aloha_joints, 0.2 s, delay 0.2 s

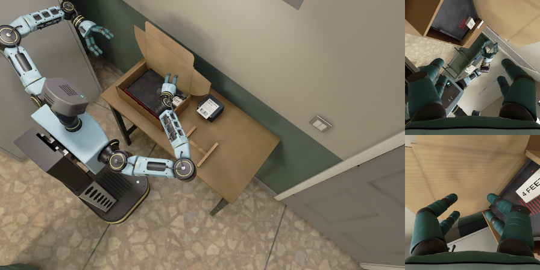R joints 108 65 -99 129 51 -43 -123, 541 -112 286, 79 44 -43, -37 -21 -90, 49, tips 19 -33 131, 19 33 131, -19 33 131, -19 -33 131. L joints -13 126 2 93 13 77 -61, 451 259 336, 7 -92 -40, 63 -27 73, 99, tips 19 58 131, 19 -57 131, -19 -58 131, -19 57 131. Torso joints 690. Base. Camera -50 -628 1486, 35 17 -92, 62 -78 10
[-0.221, 2.192, 0.033, 1.631, 0.233, 1.351, -1.071, 0.89, 0.019, 0.058, 0.131, 0.019, -0.057, 0.131, -0.019, -0.058, 0.131, -0.019, 0.057, 0.131, 1.891, 1.132, -1.724, 2.260, 0.895, -0.745, -2.147, 0.44, 0.019, -0.033, 0.131, 0.019, 0.033, 0.131, -0.019, 0.033, 0.131, -0.019, -0.033, 0.131, 0.690, 0.000, 0.000, 0.000]

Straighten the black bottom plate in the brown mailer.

[-0.221, 2.192, 0.033, 1.632, 0.232, 1.351, -1.071, 0.89, 0.019, 0.058, 0.131, 0.019, -0.058, 0.131, -0.019, -0.058, 0.131, -0.019, 0.058, 0.131, 1.892, 1.132, -1.724, 2.259, 0.897, -0.745, -2.148, 1.00, 0.019, -0.086, 0.119, 0.019, 0.088, 0.118, -0.019, 0.088, 0.118, -0.019, -0.086, 0.119, 0.690, 0.000, 0.000, 0.000]
